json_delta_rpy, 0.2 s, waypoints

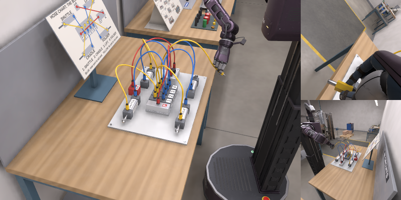R 282 12 1042, 13 -1 -99, 23 97 2, 1, tips 13 30 104, 13 50 105, 5 38 53, -8 36 47, -18 35 43. Base. Camera 553 1203 1839, 4 -77 -64, -100 -5 -1

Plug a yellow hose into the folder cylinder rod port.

{"arm": {"position": {"x": 18.4, "y": -10.6, "z": 6.8}, "rotation": {"roll": 1.6, "pitch": -0.9, "yaw": 0.5}, "grip": 0.00, "thumb": {"thumb_x": 3.9, "thumb_y": 28.4, "thumb_z": -14.5}, "index": {"index_x": 5.8, "index_y": -27.6, "index_z": -14.9}, "middle": {"middle_x": 0.0, "middle_y": -0.1, "middle_z": 0.4}, "ring": {"ring_x": -0.1, "ring_y": -0.7, "ring_z": 0.4}, "little": {"little_x": 0.3, "little_y": -0.2, "little_z": 0.2}}, "base": {"forward": 0.1, "left": -0.2, "turn_left": 0.0}}
